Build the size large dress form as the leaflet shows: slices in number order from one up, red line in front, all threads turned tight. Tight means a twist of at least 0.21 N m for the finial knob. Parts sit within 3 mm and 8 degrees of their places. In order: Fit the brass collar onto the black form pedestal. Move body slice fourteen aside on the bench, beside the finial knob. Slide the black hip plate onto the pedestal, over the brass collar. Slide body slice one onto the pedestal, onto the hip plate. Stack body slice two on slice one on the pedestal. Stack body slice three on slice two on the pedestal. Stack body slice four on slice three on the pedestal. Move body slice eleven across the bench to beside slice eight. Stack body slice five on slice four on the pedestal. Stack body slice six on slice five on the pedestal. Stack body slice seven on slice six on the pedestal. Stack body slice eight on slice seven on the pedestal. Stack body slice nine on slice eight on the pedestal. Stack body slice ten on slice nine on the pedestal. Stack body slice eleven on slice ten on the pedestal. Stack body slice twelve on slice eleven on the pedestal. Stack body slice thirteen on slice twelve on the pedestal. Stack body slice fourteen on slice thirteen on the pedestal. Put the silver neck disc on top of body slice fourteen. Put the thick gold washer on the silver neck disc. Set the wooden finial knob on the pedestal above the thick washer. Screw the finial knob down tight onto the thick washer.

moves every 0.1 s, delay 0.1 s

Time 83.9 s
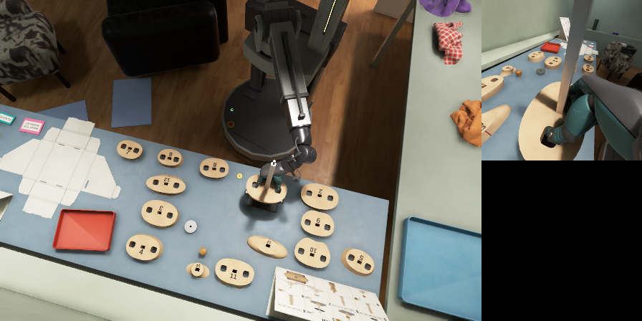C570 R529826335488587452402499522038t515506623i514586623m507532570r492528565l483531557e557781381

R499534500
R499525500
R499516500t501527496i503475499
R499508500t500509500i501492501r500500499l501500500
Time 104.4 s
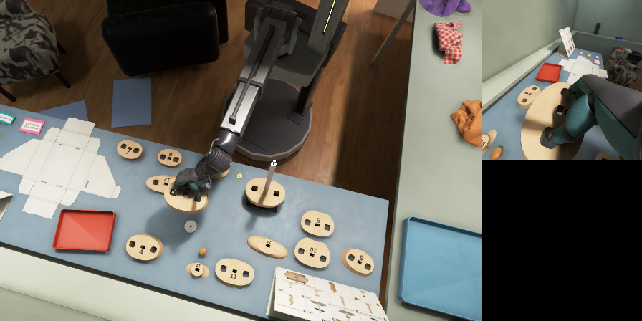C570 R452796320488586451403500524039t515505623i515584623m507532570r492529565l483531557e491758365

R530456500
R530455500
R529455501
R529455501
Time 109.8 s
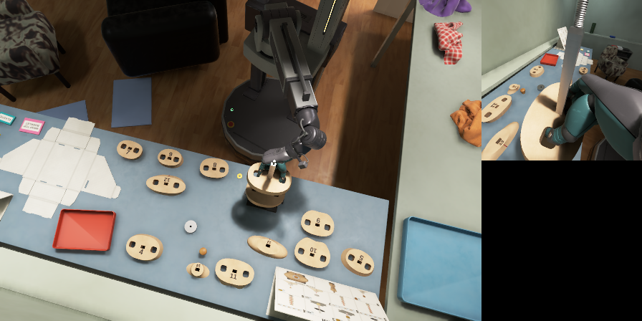C570 R528789335489587452403500523039t515505623i514584623m507532570r492529565l483531557e557750381

R499554500
R499553500
R499551500
R499542500
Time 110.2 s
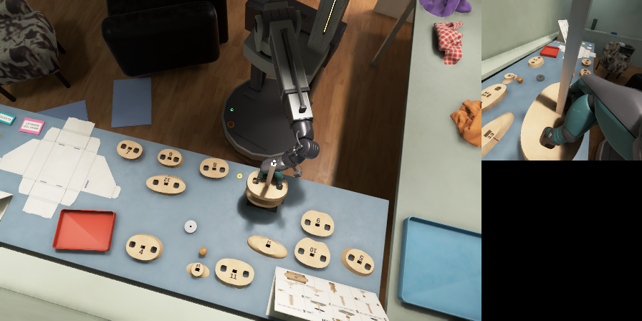C570 R528813335489587452403500523039t515505623i514584623m507532570r492529565l483531557e557770381

R499533500
R499523500
R498516500t502528496i503476499l501500500
R498508500t501510500i501492501r500500499l500500501
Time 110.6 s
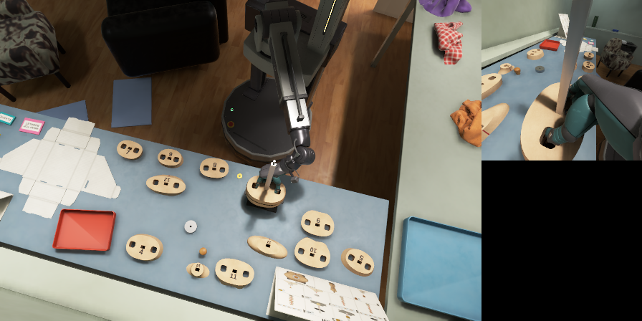C570 R528828335489587452403500523039t515505623i514584623m507532570r492529565l483531557e557782381

R499503500t500499500i500501500r500500501l500500501
R499501499r500500501l500500501
Ri499500500r500500499
Rt501500500i500501500r500500499
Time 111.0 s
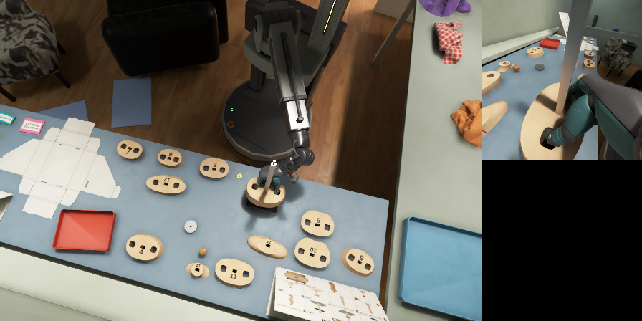C570 R528830335489587452403501523042t515502623i515586623m507532570r492528566l483531557e557784381

Rt500498500i500502500
Rt501495500i501508499m500501505r500500503l500500503
Rt500496499i501509498m500502509r500500505l499500505
Rt500499500i501506499m500502509r499502509l500499507
R499498501t499502500i500501500m500503509l500501508
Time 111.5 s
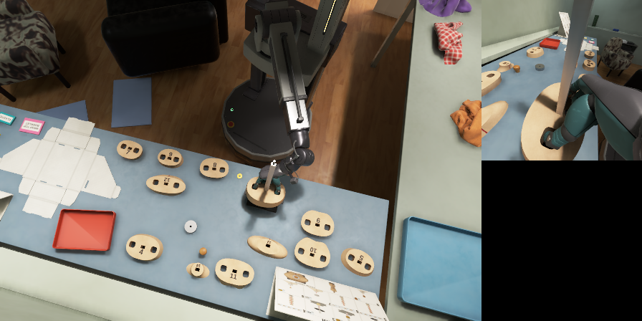C570 R528830335489587452403501523051t515498622i515595621m507533576r492528570l483531560e557784380

R499495503t500503500m500502508r499502506l500502507
R500489507m500502507r500501503l500501503
R500483511i500498501r500501502l499501505
R492479520i500499500l500501502
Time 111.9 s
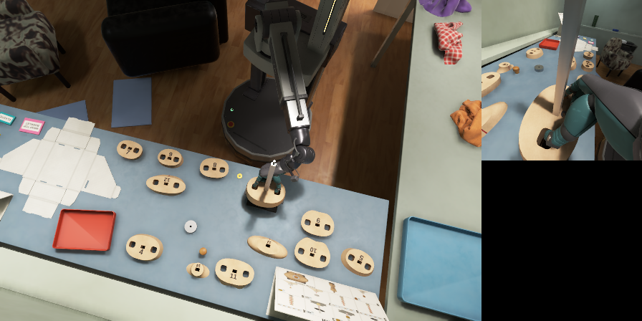C570 R529827337489587452403501523050t515501622i515594621m507536586r491531577l483532567e557782382

R482479527l500501502
R470482528i500501500l500501502
R461486523
R454490515500500501500
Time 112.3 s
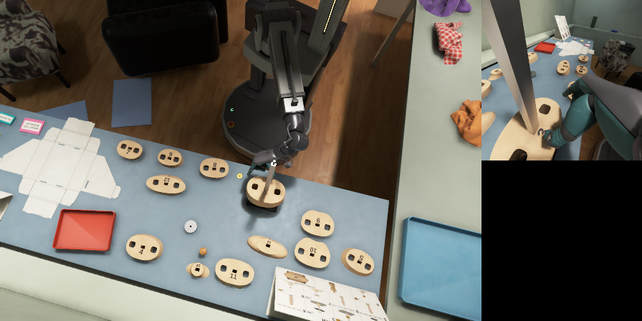C570 R520819348490587452403501523049t515501622i515594621m507536587r491532578l482532570e551775393

R451491507l500500501
R451492499499501501500
R454493491
R465493483
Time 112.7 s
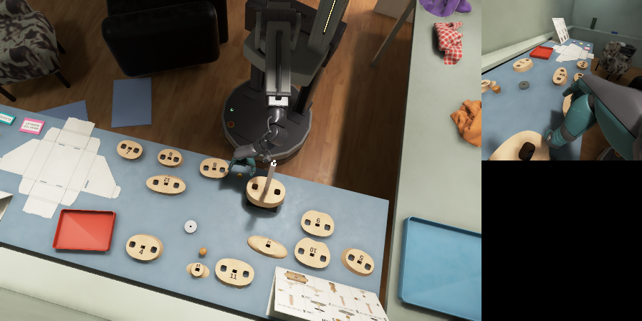C570 R500815350489587451403501523049t515501622i515594621m507536587r491532578l482532571e535772397

R478493478
R491494481
R500495489
R502497496
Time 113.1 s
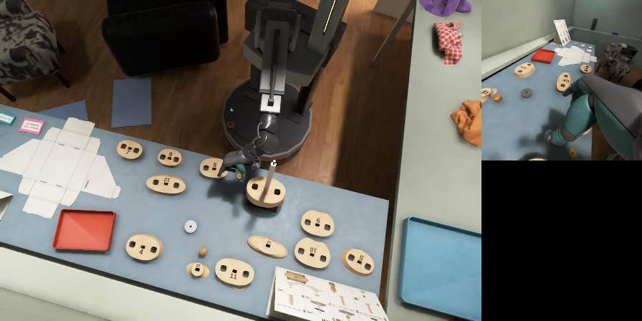C570 R492812342489587451403500523049t515501622i515594621m507536587r491532578l482532571e527769389

hold
hold
hold
B503497500
B510491500
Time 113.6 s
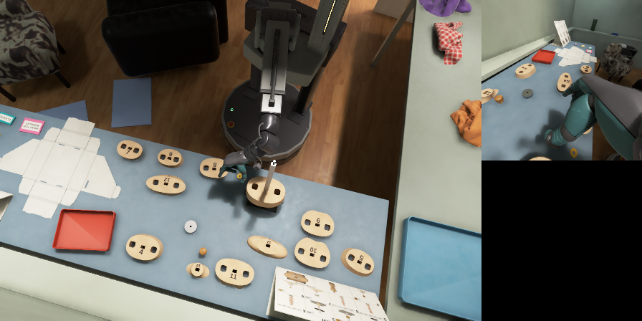C570 R493811342488586451403500523049t515501622i515594621m507536587r491532578l482532571e528769388

R497500499 B518485500
B524479500
B531473500
B536468501
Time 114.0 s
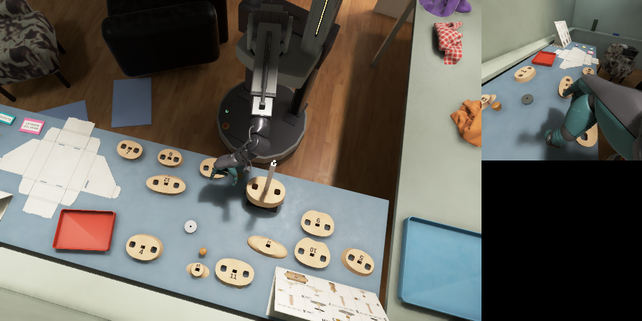C570 R482811338488586451403500523049t515501622i515594621m507536587r491532578l482532571e519769385

B542464501
B546460500
B549457500
B551456500
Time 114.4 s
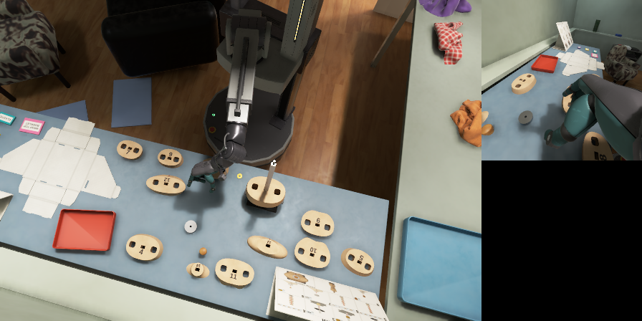C570 R459811330488586451403500523049t515501622i515594621m507536587r491532578l482532571e497769378

B553454500
B553454501
B552455501
B549457500
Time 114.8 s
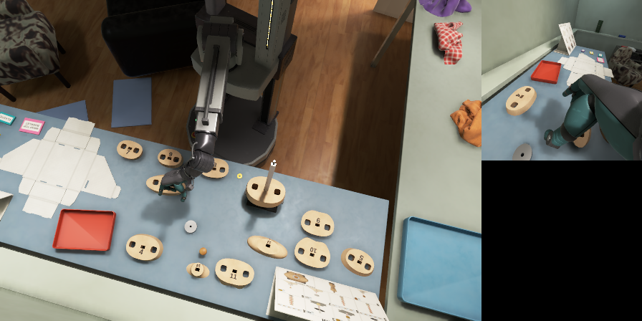C570 R431811321489586451403500523049t515501622i515594621m507536587r491532578l482532571e469769369

B546460500
B543463500
B538468500
B532472501
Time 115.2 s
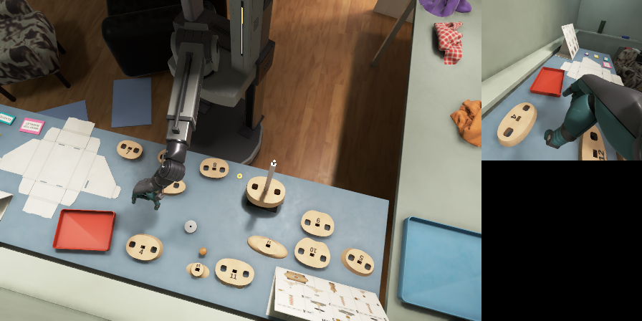C570 R406811313489586451403500523049t515501622i515594621m507536587r491532578l482532571e444769360

B525478501
B518484500
B510491500
hold
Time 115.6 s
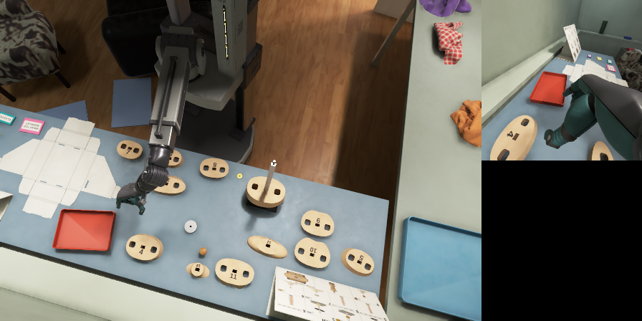C570 R394812309489586451403500523049t515501622i515594621m507536587r491532578l482532571e430769356

hold
R501505496
R501513490
R503522483
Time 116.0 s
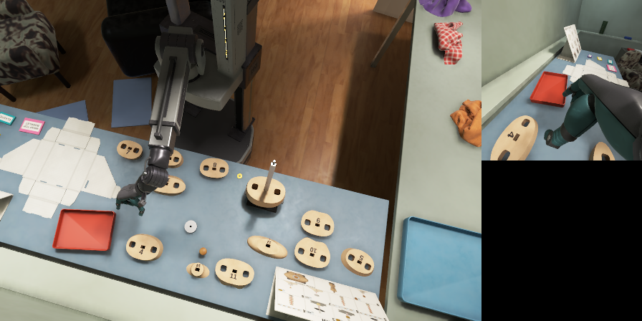C570 R395813308489586451403500523049t515501622i515594621m507536587r491532578l482532571e429770355

R504528478
R505535474
R505538472
R506539470
